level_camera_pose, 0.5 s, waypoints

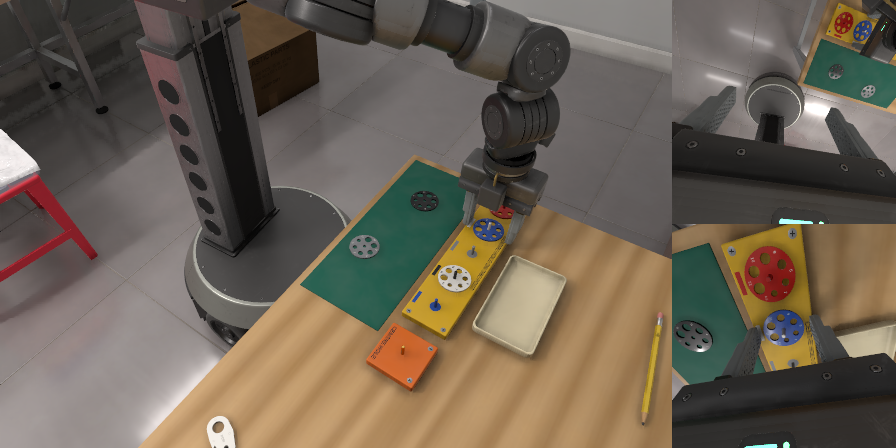R 218 606 542, 0 100 0, 81 0 -59, 61. L 219 327 768, 0 100 0, -53 0 -85, 110. Camera 628, -3 74 67, 100 4 0
R555651386500600500581500441061 L555582442500600500447500415110

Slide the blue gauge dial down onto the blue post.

R555651386500600500581500441038
